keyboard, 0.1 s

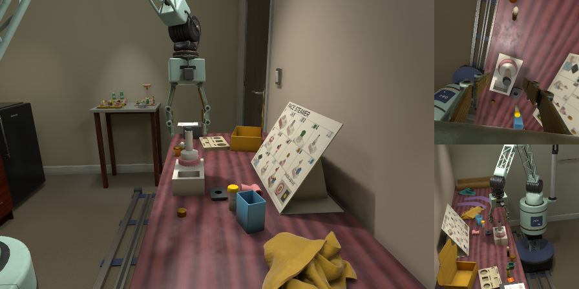R -102 234 949, 2 99 -15, 97 1 23, 98. Base. Camera 423, 0 29 96, 100 0 0

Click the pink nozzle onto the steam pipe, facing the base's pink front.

> d7 r8 s9 k3 x18
